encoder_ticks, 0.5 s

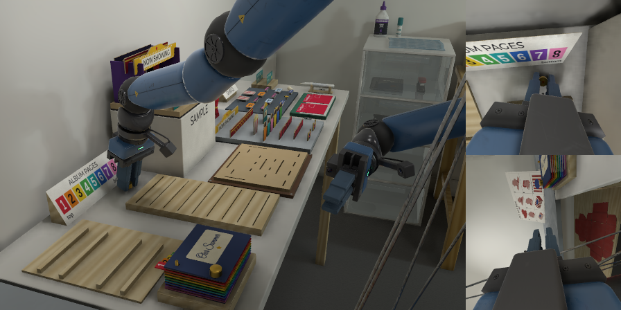R joints -27 -29 100 88 -62 -22, 202 71 109, -3 98 -18, 10 -17 -98, 13. L joints -12 41 29 -4 -56 14, 678 102 16, 26 0 -97, 0 -100 0, 18. Torso joints 760. Base. Camera -43 731 509, 51 -75 -42, -82 -57 0
1735,1719,3183,3054,1338,1801,13,1913,2516,2379,2006,1416,2205,18,760,0,0,2048

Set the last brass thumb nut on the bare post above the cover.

1735,1719,3183,3053,1338,1801,13,1918,2425,2611,1992,1269,2273,0,760,0,0,2048
